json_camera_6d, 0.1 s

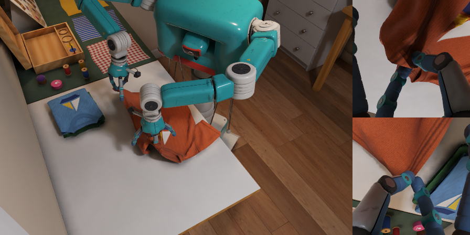R -240 -128 1253, -14 69 71, -95 11 -30, 0, tips 0 -4 124, 75 0 122, 0 8 128, -83 0 119. L -81 77 1094, -1 65 76, -28 -73 62, 2, tips 0 8 123, 75 0 122, 0 -7 123, -76 0 122. Base. Camera 982, 0 -65 -76
{"right": {"position": [-0.240, -0.128, 1.253], "rotation": [0.288, 0.712, -0.641, -0.947, 0.112, -0.301], "gripper": 0.000, "thumb": [0.000, -0.004, 0.124], "index": [0.075, 0.000, 0.122], "middle": [0.000, 0.008, 0.128], "ring": [-0.083, 0.000, 0.119]}, "left": {"position": [-0.081, 0.077, 1.094], "rotation": [-0.960, 0.210, -0.188, -0.281, -0.734, 0.618], "gripper": 0.002, "thumb": [0.000, 0.008, 0.123], "index": [0.075, 0.000, 0.122], "middle": [0.000, -0.007, 0.123], "ring": [-0.076, 0.000, 0.122]}, "base": [0.000, 0.000, 0.000]}

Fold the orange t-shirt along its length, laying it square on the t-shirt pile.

{"right": {"position": [-0.260, -0.113, 1.274], "rotation": [0.287, 0.712, -0.641, -0.948, 0.113, -0.298], "gripper": 0.000, "thumb": [0.000, 0.007, 0.119], "index": [0.076, 0.000, 0.122], "middle": [0.000, -0.012, 0.117], "ring": [-0.085, 0.000, 0.118]}, "left": {"position": [-0.101, 0.083, 1.107], "rotation": [-0.960, 0.210, -0.186, -0.280, -0.734, 0.619], "gripper": 0.000, "thumb": [0.000, 0.001, 0.119], "index": [0.076, 0.000, 0.122], "middle": [0.000, 0.003, 0.116], "ring": [-0.075, 0.000, 0.122]}, "base": [0.000, 0.000, 0.000]}
